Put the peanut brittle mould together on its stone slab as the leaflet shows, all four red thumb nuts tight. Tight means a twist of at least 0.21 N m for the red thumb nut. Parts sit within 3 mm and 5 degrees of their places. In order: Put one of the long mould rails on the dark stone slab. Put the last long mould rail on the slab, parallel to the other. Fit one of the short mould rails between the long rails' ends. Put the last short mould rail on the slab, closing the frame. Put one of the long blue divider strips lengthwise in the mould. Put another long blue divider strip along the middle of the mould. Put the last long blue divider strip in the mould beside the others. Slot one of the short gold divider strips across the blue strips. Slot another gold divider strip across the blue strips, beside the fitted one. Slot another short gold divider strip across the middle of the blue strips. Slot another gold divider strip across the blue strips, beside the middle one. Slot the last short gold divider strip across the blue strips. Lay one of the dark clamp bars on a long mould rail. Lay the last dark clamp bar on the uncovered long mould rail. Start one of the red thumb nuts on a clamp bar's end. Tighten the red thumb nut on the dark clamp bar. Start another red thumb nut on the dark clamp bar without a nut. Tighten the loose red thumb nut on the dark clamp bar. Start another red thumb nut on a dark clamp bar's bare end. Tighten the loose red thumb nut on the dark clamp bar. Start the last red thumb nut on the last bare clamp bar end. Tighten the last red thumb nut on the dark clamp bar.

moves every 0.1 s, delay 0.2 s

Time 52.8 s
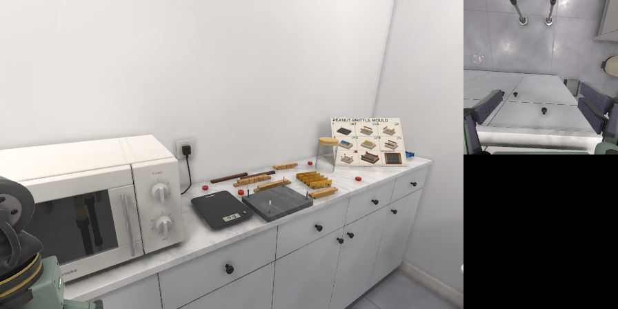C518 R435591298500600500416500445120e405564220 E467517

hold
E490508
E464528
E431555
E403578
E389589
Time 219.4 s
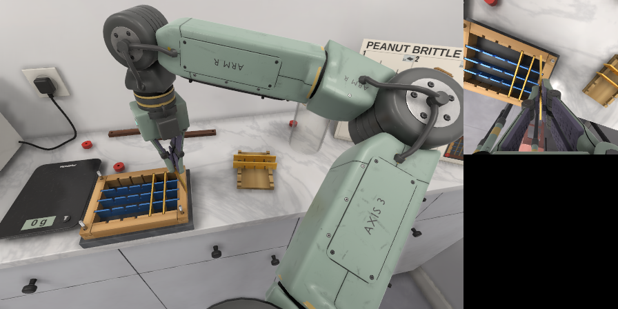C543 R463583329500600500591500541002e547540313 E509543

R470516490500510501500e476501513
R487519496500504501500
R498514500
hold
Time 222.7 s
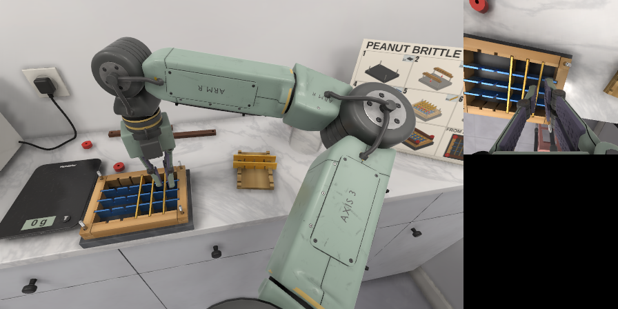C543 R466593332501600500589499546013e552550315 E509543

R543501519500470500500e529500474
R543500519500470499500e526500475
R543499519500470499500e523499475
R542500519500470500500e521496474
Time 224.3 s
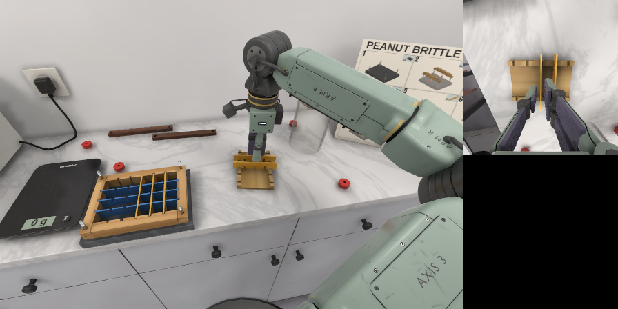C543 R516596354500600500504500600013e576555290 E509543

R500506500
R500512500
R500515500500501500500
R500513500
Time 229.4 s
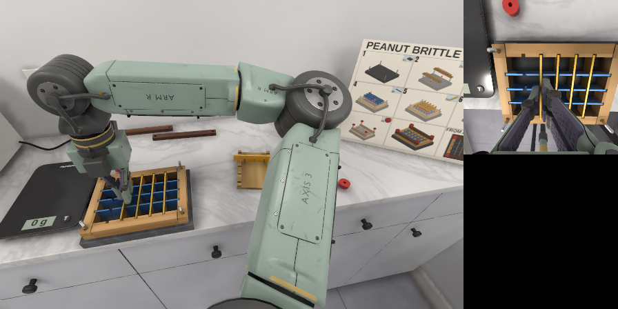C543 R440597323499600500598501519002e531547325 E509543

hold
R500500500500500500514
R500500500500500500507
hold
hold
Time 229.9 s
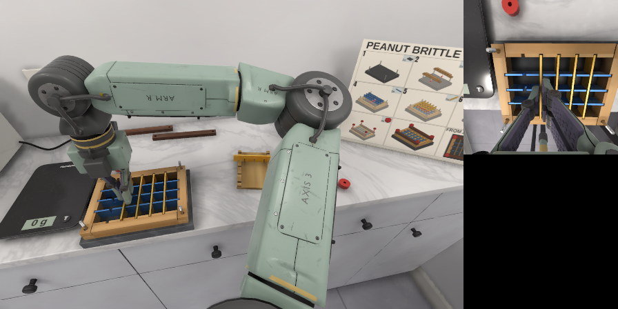C543 R440597323499600500598501519008e531547325 E509543

hold
hold
R501491501
R505482503
R518477509500496500500
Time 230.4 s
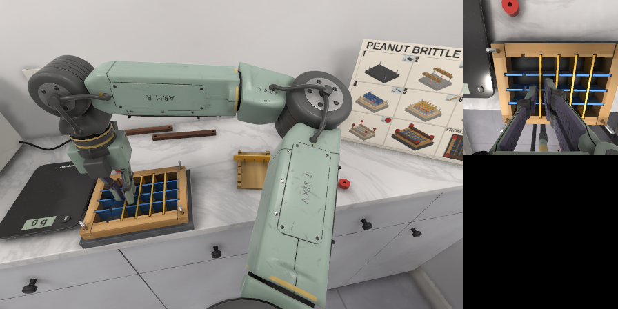C543 R440596323499600500598501519013e531546325 E509543

R531477516500492500500
R540485521500485500500
R544495522500478500500
R545501523500474499500e534513486
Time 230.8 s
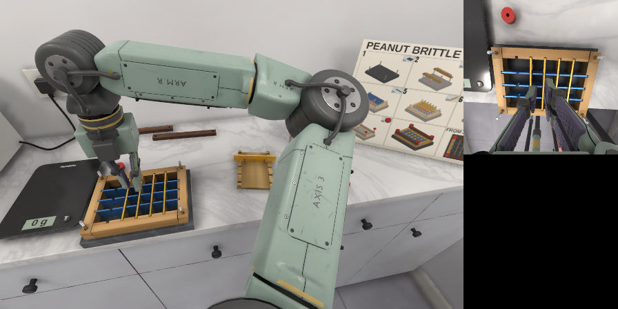C543 R449587328498600500596502527013e540547321 E509543

R545501523500473499500e533501479
R545500522500473499500e531496476
R544500522501473499500e528495475
R545500523501472499500e525500478
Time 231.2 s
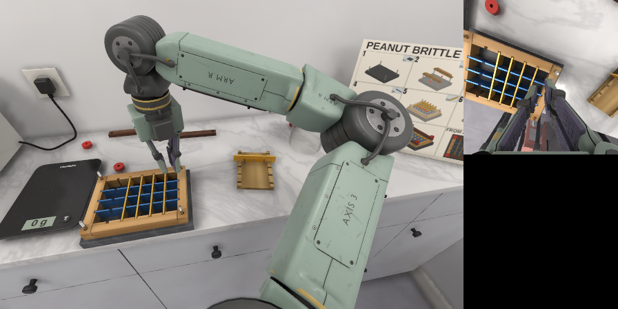C543 R469587337498600499580502560013e555550313 E509543

R544500522501472499500e522500479
R545500523500472499500e520502481
R545500523500472499500e517497480
R544501523501473500500e515499482
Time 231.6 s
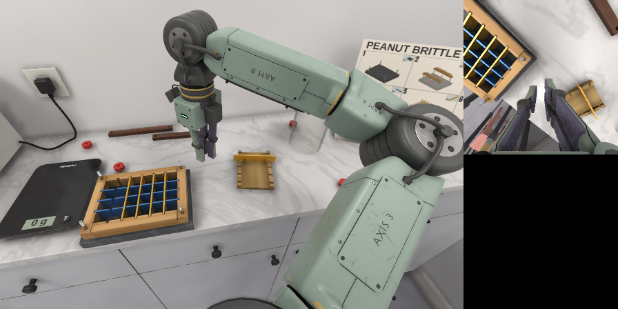C543 R488586347499600500549501587013e565550303 E509543

R545502523501474500500e514497481
R543509522501480499500e512503486
R537516519501487499500e511511491
R523521512501493500500e509514495
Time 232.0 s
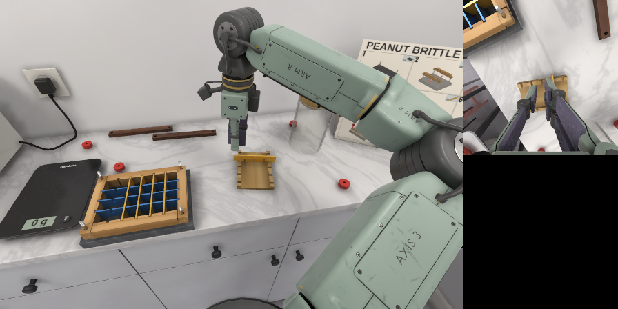C543 R507587357499600499513501599013e571550296 E509543

R511521506
R502513501
R500504500500500499500
hold
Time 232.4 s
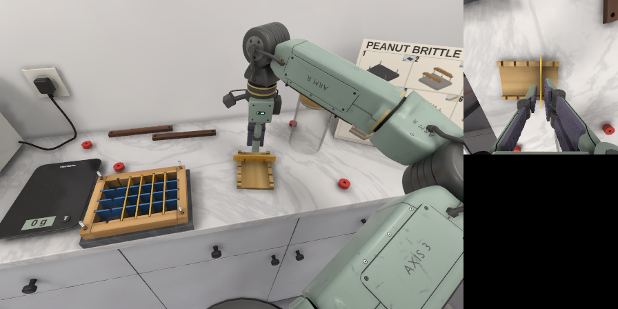C543 R516595361499600500505500600013e574555295 E509543

hold
R500507500
R500513500
R500515500
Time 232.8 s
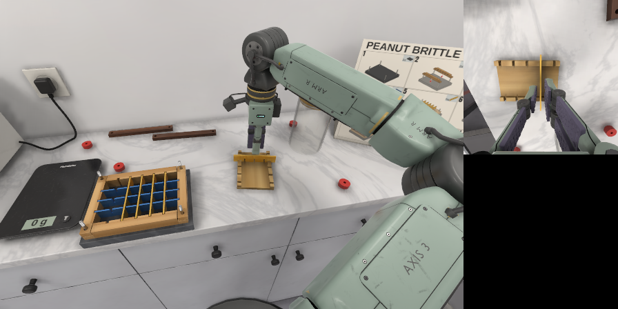C543 R516596361500600500504500600013e574556295 E509543

R499512500
R500507500
R500503500
hold
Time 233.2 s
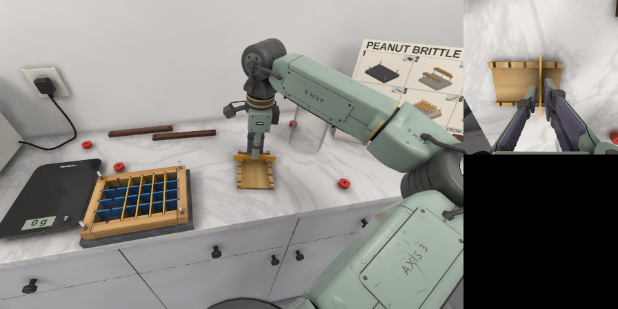C543 R516602361500600500504500600013e575558295 E509543

R500500500500500500487
hold
hold
hold
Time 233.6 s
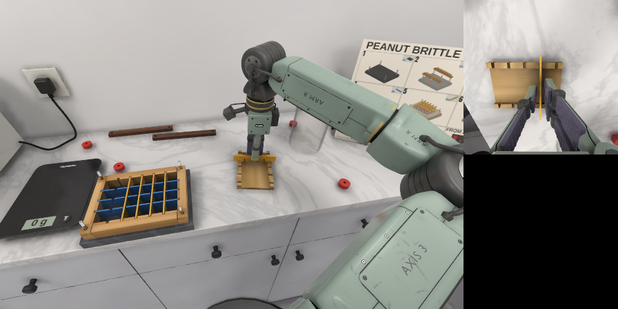C543 R516602361500600500504500600009e575558295 E509543

hold
hold
hold
hold
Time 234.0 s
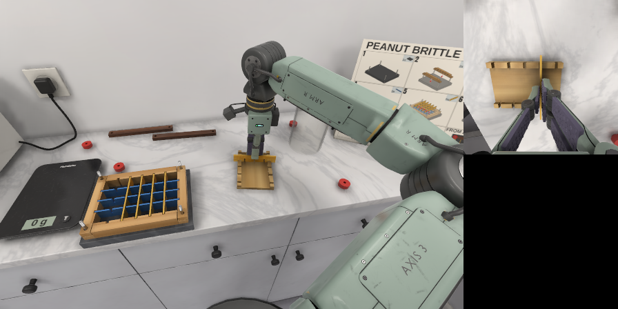C543 R516602361500600500504500600002e575558295 E509543

R499492500
R498482499
R492470496
R484462492500502500500
R471465486500508500500
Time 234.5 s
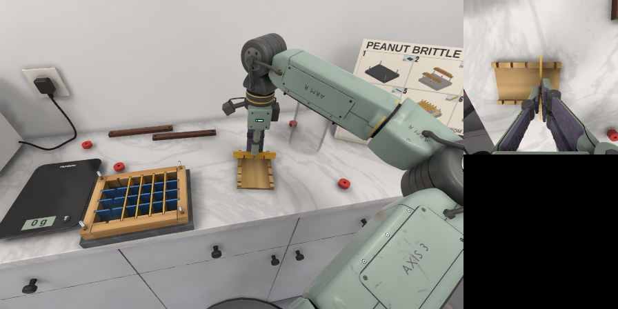C543 R514595360500600500505500600002e573554295 E509543

R461474481500514500500
R455485479500520500500
R454494478499524500500
R453499478499526501500
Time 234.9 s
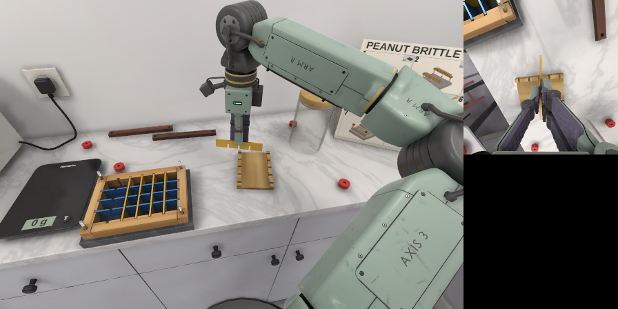C543 R499583353501600501523499597002e567544297 E509543

R453500478500526501500e481492515
R455500478500526501500e481503522
R455501478500526501500e478504524
R454500478500526500500e473503525
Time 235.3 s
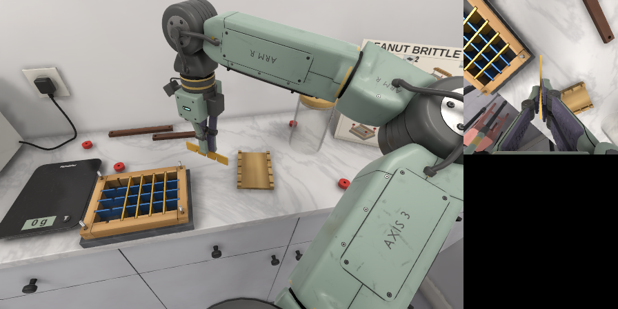C543 R479583344500600500558499581002e558540304 E509543

R454500478500526500500e470498522
R454500477499527501500e467498522
R454500478499527501500e466501522
R454500478500525501500e462502522
